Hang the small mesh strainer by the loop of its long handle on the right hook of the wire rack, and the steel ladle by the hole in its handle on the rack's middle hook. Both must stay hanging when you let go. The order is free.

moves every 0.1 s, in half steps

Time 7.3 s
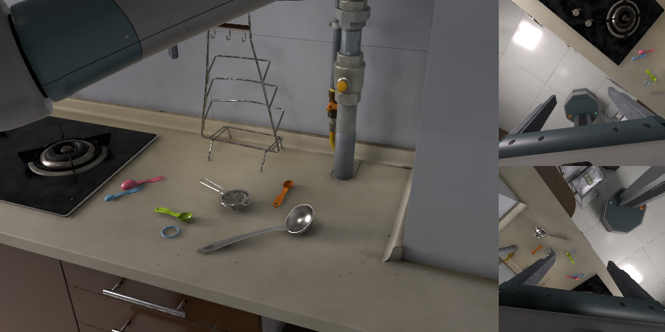C531 R450582466500600500408500461128e513529411 L330587478500600500592500539128e270520417

R500498497500500500460 L498498496
R504502498500506497460
R513506500498514496473
R526514503498524490500
R536522506494534488500
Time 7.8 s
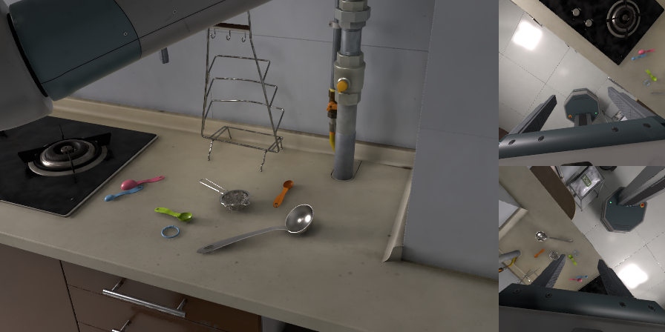C531 R451583467502600499406501467080e513528411 L330587478500600500592500539128e270520417

R548530508494542485500 L500498497
R552536509494546482500
R557542509495548483500
R559548509497550485500
R561556510497550488500
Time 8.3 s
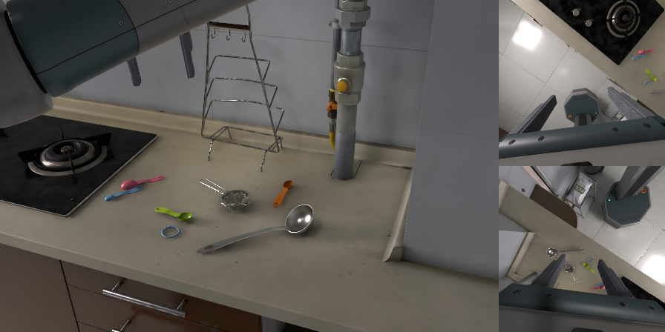C531 R463592470512599492401512500080e512526412 L330587478500600500592500539128e270520417

R562564512499550489500
R563574514502550491500
R563582517503550493500
R562592522505552494500
R559600522505552497500
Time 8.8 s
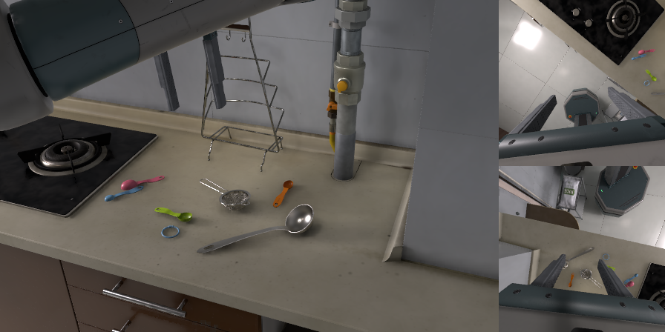C531 R475608474513598488407516534080e513530411 L330587478500600500592500539128e270520417

R560606525507552498500
R557612525507550501500
R557616525509550502500
R554620525509550502500
R554620525512550502500
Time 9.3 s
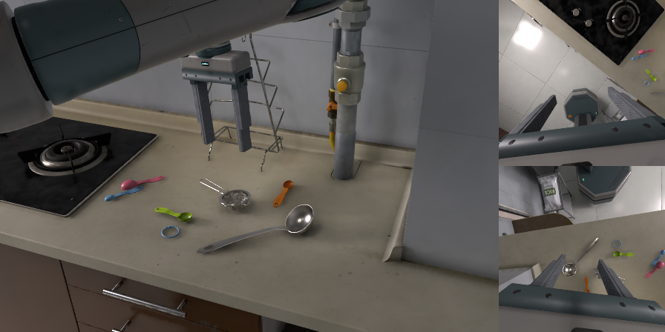C531 R486631479508599488425513564080e514536412 L330587478500600500592500539128e270520417

R551622523512550502500
R549622522513550503500
R546624519513550503500
R542624518513550503500
R536622516513548503500
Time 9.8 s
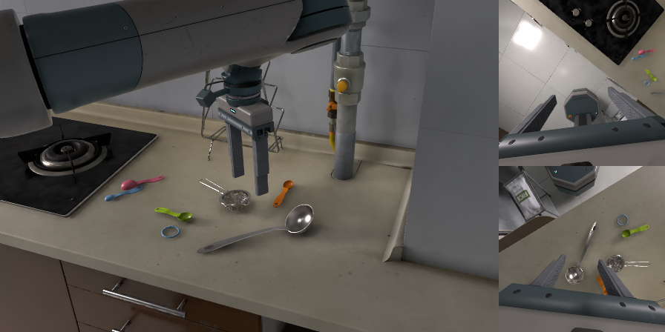C531 R496656484502600494451506587080e514547415 L330587478500600500592500539128e270520417

R531610512513544503500
R521590509513536503500
R513560503509526502500
R507530501
hold
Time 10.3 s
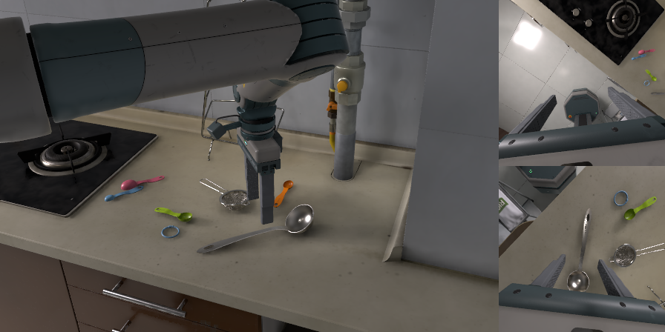C531 R500671486500600499470500595080e514556416 L330587478500600500592500539128e270520417

hold
hold
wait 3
R497494495
hold
hold
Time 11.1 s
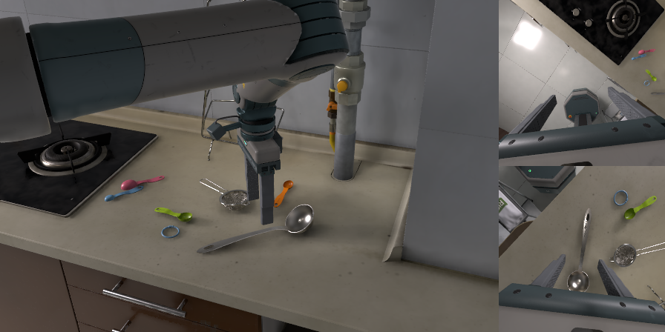C531 R500671486500600500470500595080e514556416 L330587478500600500592500539128e270520417

hold
hold
R498518496500500500460
R497538495500500500460
R494558495500500500474
R494564495
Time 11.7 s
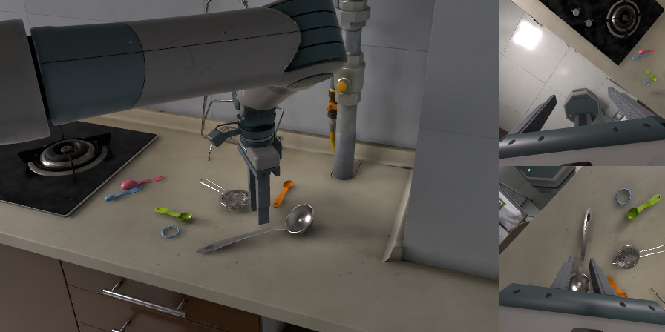C531 R499676486500600500470500595036e514560416 L330587478500600500592500539128e270520417

R494560495
R498550496
R498540496
R500534497
R498524499
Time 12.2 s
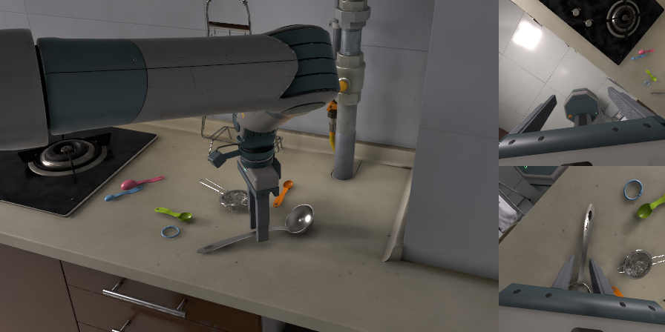C531 R499686485500600499470501595036e512569417 L330587478500600500592500539128e270520417

hold
hold
hold
R498496496503500500464
hold
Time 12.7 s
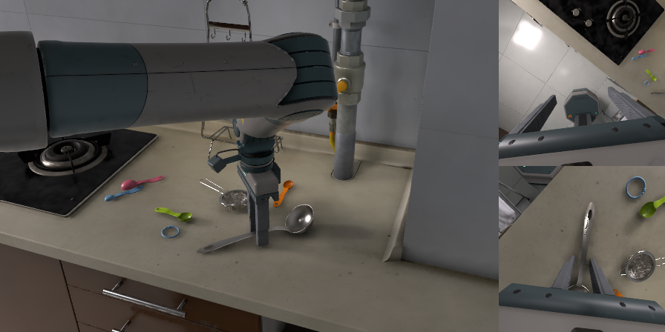C531 R499688485500600500470500595036e512570417 L330587478500600500592500539128e270520417

R500496497500500500500
hold
hold
hold
hold
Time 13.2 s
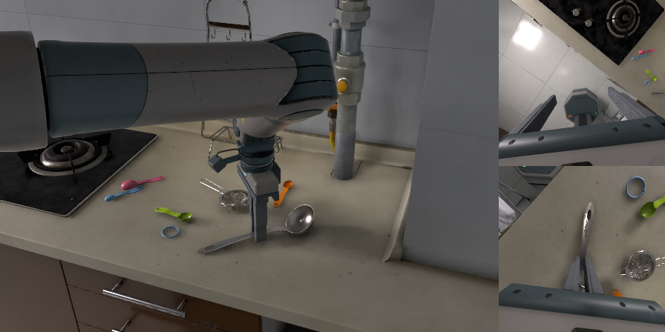C531 R499688485500600500470500595011e512570417 L330587478500600500592500539128e270520417

R498474496
R497448500502502501500
R495420516505510507500
R487406536510518513500
R481408556514526521500
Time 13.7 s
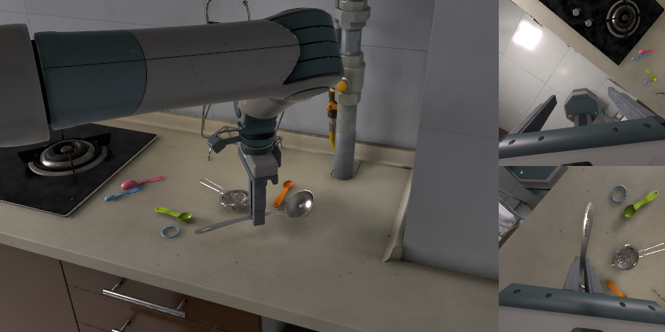C531 R498677489496600503475496597011e513563417 L330587478500600500592500539128e270520417

R475418572517532527500
R471432584519534531500
R470442591523536532500
R469452593523534532500
R469458593525534533500
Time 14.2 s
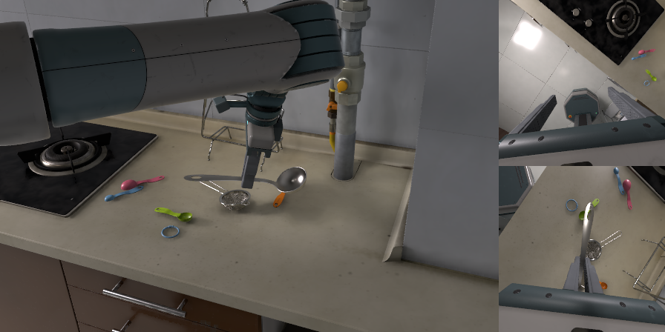C531 R492665506478596519500481598011e513560417 L330587478500600500592500539128e270520417

R469462590525534533500
R469466590526534534500
R470468589528532533500
R472470586528532533500
R474472584528532533500
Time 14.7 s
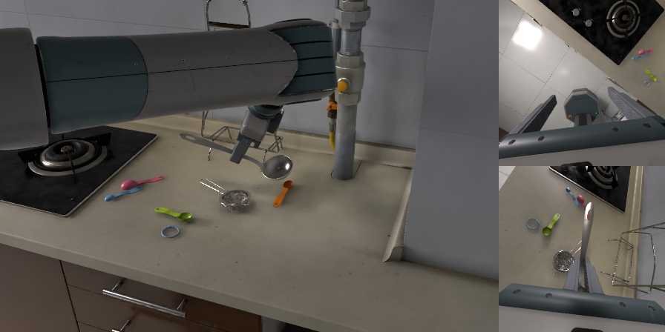C531 R486659524464584541528468591011e512566418 L330587478500600500592500539128e270520417

R476472581528532533500
R475472575528532533500
R479472571527532530500
R479472565527532530500
R481472562527532530500
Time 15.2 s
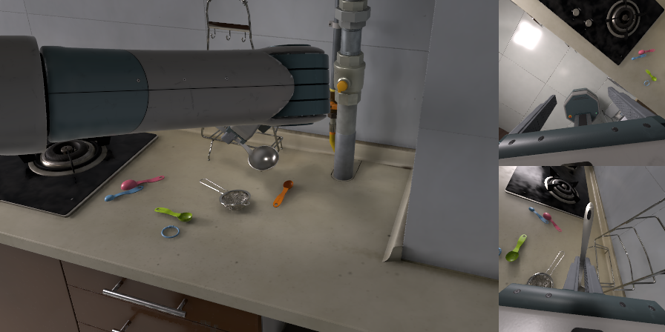C531 R482654539459566563553462575011e511574418 L330587478500600500592500539128e270520417

R481474556527534530500
R483472553529536528500
R484474546527536527500
R487474538528538525500
R489476532527538524500
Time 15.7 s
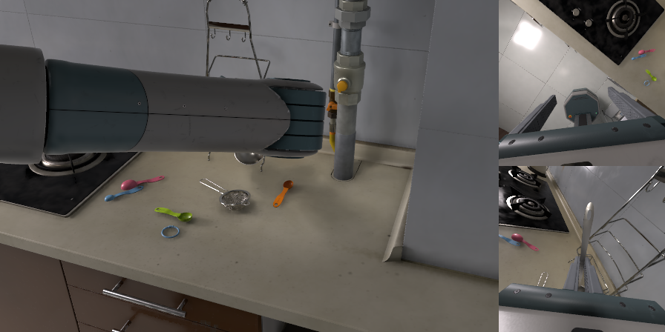C531 R478650550466545582576462553011e509584416 L330587478500600500592500539128e270520417

R492478527527540524500
R492478522527540524500
R493478518527540521500
R494480513527540521500
R497480510527540521500
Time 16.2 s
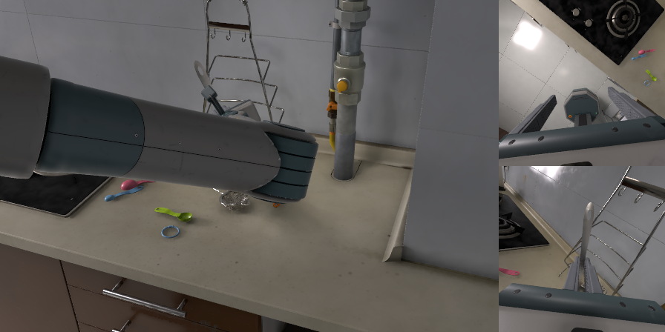C531 R477647554485526595592469523011e505598411 L330587478500600500592500539128e270520417

R499482507527542521500
R502482504527542521500
R502484504525542520500
R505484504525542520500
R508482506525542520500
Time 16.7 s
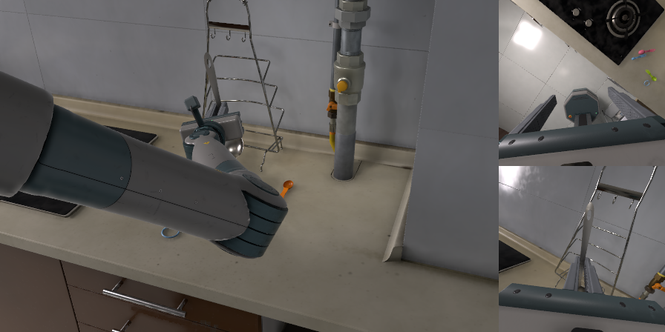C531 R478644556510509599598481492011e494618408 L330587478500600500592500539128e270520417

R512484507526542518500
R514482508526542518500
R515482510525542517500
R514482508522536515500
R509486508518528512500
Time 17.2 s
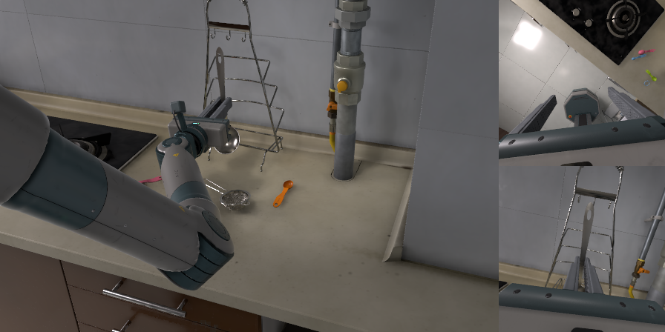C531 R481641558536496593593496464011e474634411 L330587478500600500592500539128e270520417

R507490503512518507500
hold
hold
hold
hold
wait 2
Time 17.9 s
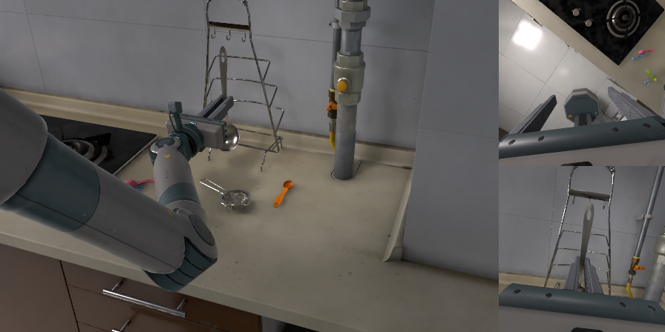C531 R482641559541494591591500459011e468637414 L330587478500600500592500539128e270520417

R499476502
R499456507
R503440512
R505442517
R507458521
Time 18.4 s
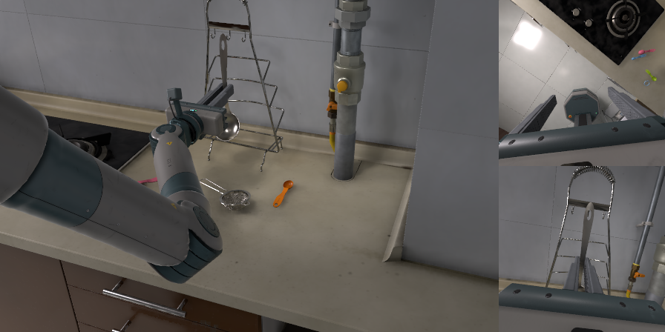C531 R482633561541494591591500459011e470635415 L330587478500600500592500539128e270520417

R508474522
R511488522
R509494520
R509496518
R507500513
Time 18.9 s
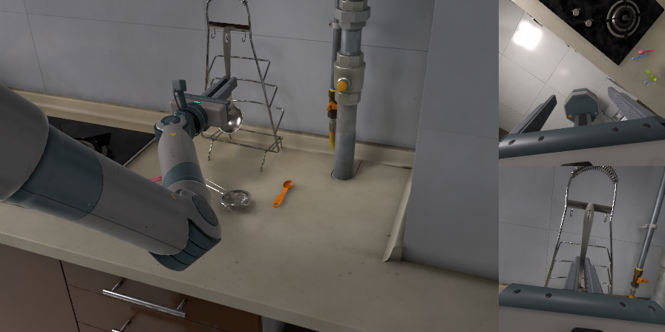C531 R484632566541493591591500459011e469632420 L330587478500600500592500539128e270520417

R505506509
R502512507
R499516502
R498518499
R500512497
